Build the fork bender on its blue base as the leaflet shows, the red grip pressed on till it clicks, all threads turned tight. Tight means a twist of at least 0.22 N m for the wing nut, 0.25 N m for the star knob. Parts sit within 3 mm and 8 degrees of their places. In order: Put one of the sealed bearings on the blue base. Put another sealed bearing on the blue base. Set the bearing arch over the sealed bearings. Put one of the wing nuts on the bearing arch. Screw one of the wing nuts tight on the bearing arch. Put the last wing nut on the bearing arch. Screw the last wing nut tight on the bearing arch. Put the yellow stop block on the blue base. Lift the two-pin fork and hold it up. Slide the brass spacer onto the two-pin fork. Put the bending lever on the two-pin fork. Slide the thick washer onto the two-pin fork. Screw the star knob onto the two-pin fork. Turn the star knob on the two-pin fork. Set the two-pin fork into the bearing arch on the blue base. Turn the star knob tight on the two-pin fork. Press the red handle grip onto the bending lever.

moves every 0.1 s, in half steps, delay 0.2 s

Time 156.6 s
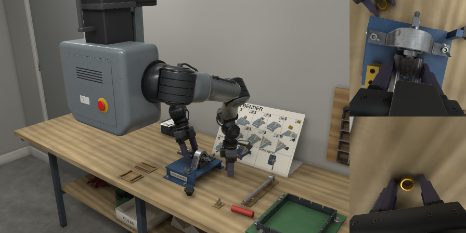C520 R560705621500600499502499400048e553589563 L515684628528593476434500425059e427596658

hold
hold
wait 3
R501472502
R501446502501498502500
R501444502506488506500
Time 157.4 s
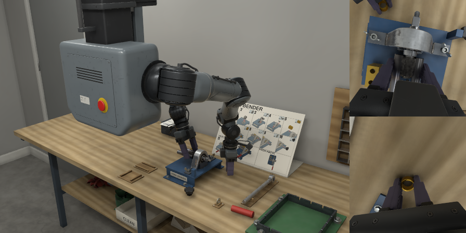C520 R560705621500600500502500400027e553589562 L515684628528593476434500425059e427596658

R495458498511474512500
R490470498518464517500
R490476498524456519500
R491480496527452517500
R490480494529454516500
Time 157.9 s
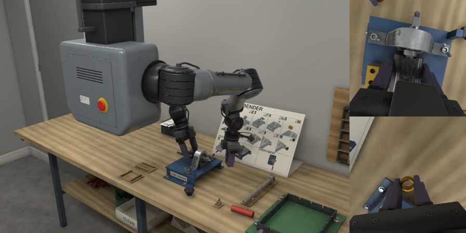C520 R559693621492599508519509402027e564579555 L515684628528593476434500425059e427596658

R486480491533454514500
R485482490534456513500
R485484490536456513500
R488486490537458510500
R488488490540460508500e522520448
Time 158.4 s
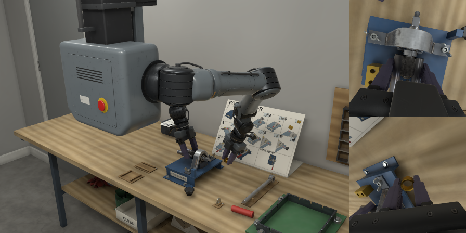C520 R555687619470592527554539426027e575576541 L515684628528593476434500425059e427596658

R488490490542460507500e517528448
R489488492543462504500e513528457
R489488492545464503500e509520461
R487488489547466502500
R489488488547468500500
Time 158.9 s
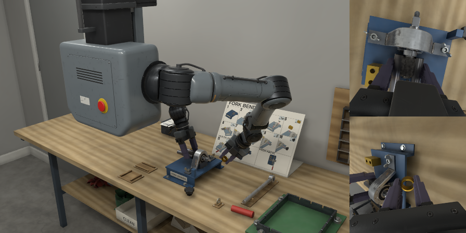C520 R552684616451576543572563471027e580581528 L515684628528593476434500425059e427596658

R489488488549472499500
R488490486551474498500
R488490486553476497500
R489488488553478497500
R489488488554480496500
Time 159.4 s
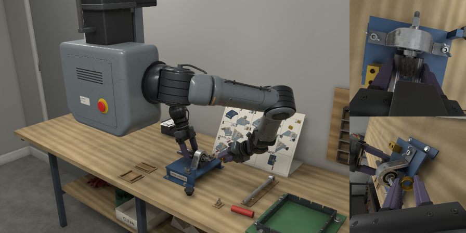C520 R548681613436553556574564523027e581587519 L515684628528593476434500425059e427596658

R489490488555484493500
R490490490555486493500
R491490491555488493500
R492492493555492493500
R491494491555496493500
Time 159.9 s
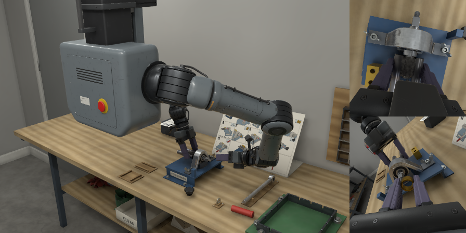C520 R545678609427526564568536563027e578598514 L515684628528593476434500425059e427596658

R485500490543498495500
R480508492529498498500
R476522506515500499500
R474532516
R482522514
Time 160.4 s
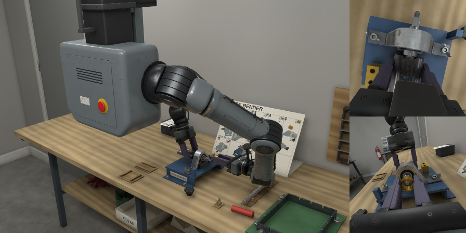C520 R542678606425501566566502575027e570613512 L515684628528593476434500425059e427596658

hold
hold
hold
hold
hold
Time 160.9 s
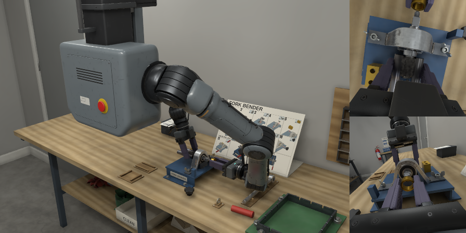C520 R538682609425500566566500575027e566618515 L515684628528593476434500425059e427596658

R501500502
hold
R501500502
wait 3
R488500511
R477500521
R474498523
R479498520
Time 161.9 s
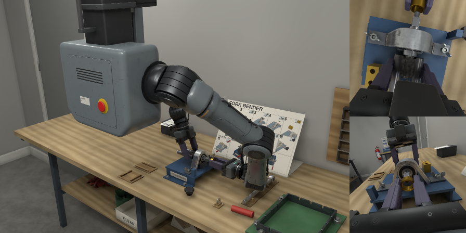C520 R536682610425500566566500575027e566618515 L515684628528593476434500425059e427596658

R481500519
R481500519
R489498513
hold
R501498502
